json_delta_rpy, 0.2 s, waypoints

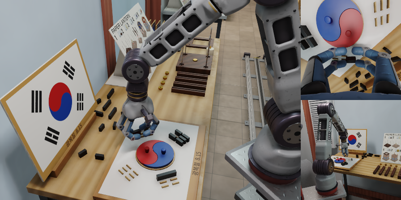R 701 -248 63, 0 0 -100, 100 -4 0, 9, tips 18 -16 129, 18 10 129, -18 18 131, -18 -19 131. Base. Camera 1004 362 666, -41 -72 -57, -87 49 0

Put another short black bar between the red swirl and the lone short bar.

{"arm": {"position": {"x": -39.3, "y": -4.2, "z": -6.0}, "rotation": {"roll": 0.2, "pitch": 0.4, "yaw": -7.0}, "index": {"index_x": 0.0, "index_y": -0.2, "index_z": -0.1}, "middle": {"middle_x": 0.0, "middle_y": -7.0, "middle_z": -3.1}, "ring": {"ring_x": 0.0, "ring_y": 6.6, "ring_z": -2.6}}, "base": {"forward": -0.2, "left": -0.2, "turn_left": 0.0}}
